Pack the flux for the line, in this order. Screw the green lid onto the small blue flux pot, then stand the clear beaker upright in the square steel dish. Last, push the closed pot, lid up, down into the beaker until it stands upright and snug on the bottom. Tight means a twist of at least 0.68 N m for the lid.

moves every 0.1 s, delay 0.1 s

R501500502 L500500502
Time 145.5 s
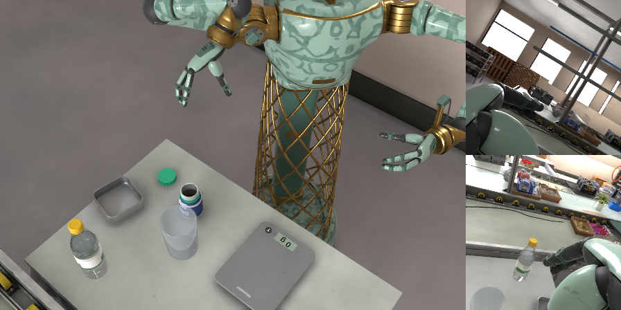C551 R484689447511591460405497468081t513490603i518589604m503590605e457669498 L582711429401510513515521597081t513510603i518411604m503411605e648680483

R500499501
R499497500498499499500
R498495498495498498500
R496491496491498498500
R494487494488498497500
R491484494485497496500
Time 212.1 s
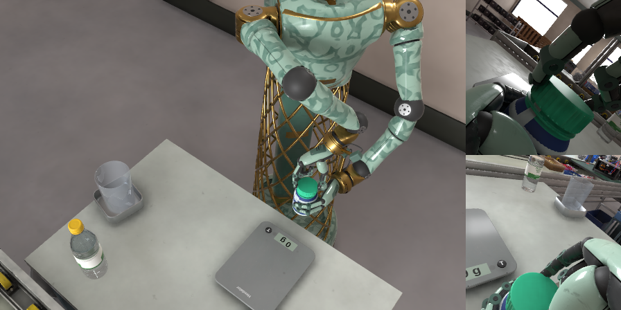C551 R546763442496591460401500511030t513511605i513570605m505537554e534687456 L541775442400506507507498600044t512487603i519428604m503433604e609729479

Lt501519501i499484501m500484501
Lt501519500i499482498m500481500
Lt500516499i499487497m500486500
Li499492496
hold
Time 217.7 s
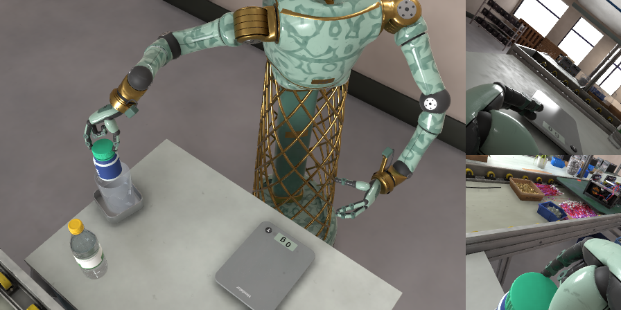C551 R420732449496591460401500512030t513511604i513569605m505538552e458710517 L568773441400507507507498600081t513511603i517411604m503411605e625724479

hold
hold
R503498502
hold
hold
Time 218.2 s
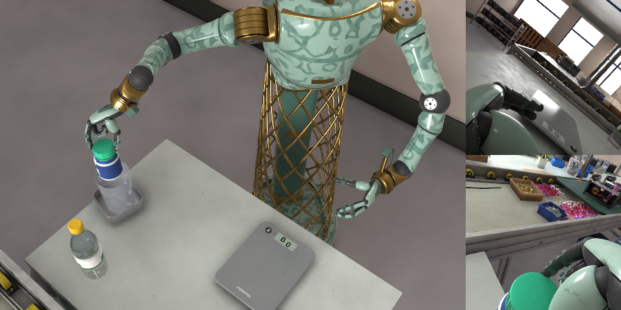C551 R421732449496591460401500512030t513511604i513569605m505538552e458710517 L568773440400507507507498600081t513511603i517411604m503411605e625724479

hold
R501506501
R501514500
R501521501
R501527502
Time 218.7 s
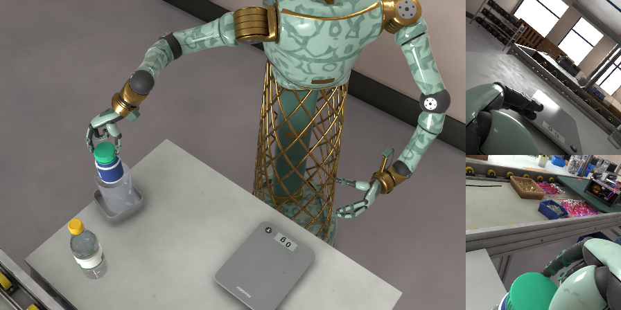C551 R421738449496591460401500512030t513511604i513569605m505538552e459711518 L568773440400507507507498600081t513511603i517411604m503411605e625724479

R501530502t502517497e505509501
R501530501e505510500
R502529501
R502526502
R501521502
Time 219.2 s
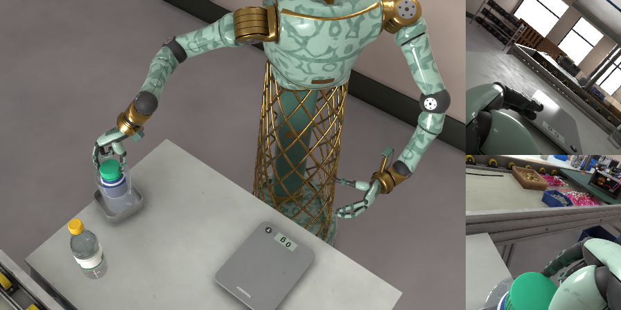C551 R421753449496591460401500512030t514511604i513569605m505538552e461715519 L568773441400507507507498600081t513511603i517411604m503411605e625724479

R501516501
R501512501
R501510502
R501508502
R501505501
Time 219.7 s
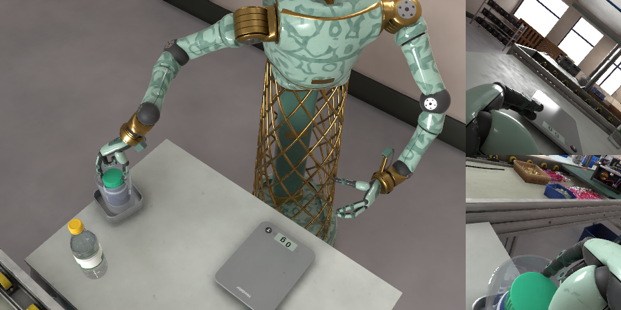C551 R421762449496591460401500512030t514511604i513569605m505538552e462717518 L568773440400507507507498600081t513511603i517411604m503411605e625724479

hold
hold
R501499502
hold
hold
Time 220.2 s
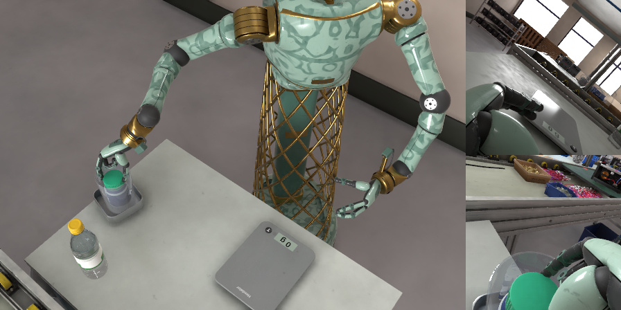C551 R421763449496591460401500512030t514511604i513569605m505538552e462718518 L568773440400507507507498600081t513511603i517411604m503411605e625724479

hold
hold
hold
hold
hold
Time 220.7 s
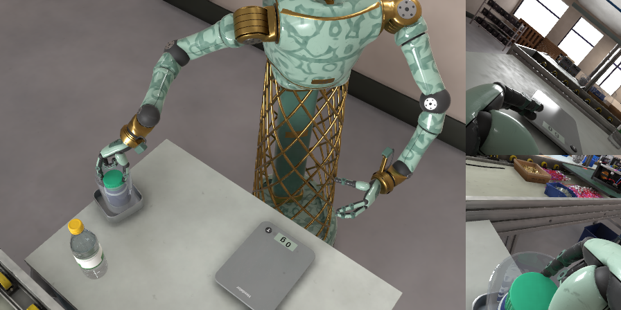C551 R421763449496591460401500512030t514511604i513569605m505538552e462718518 L568773441400507507507498600081t513511603i517411604m503411605e625724479

R501499501t501513498i501486498
Rt500505500i500495500
Rt500499500i500501500
Rt500498500i500502500
Rt500497500i500503500
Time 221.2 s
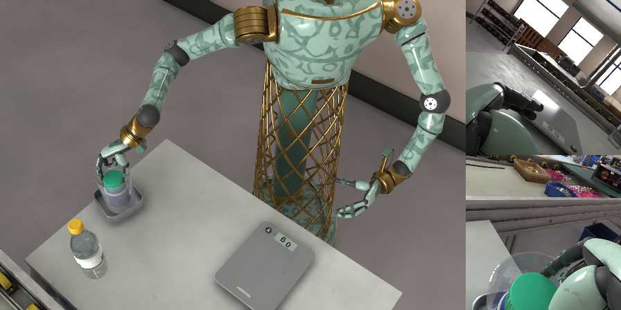C551 R421763449496591460401500512031t514510605i513570606m505538552e462718518 L568773441400507507507498600081t513511603i517411604m503411605e625724479

Rt500495500i500505500
Rt500491500i500508500m500499504
Rt499490499i500509499m500498506
Rt499489499i500509499m500498506
Rt499489498i500510498m500500505
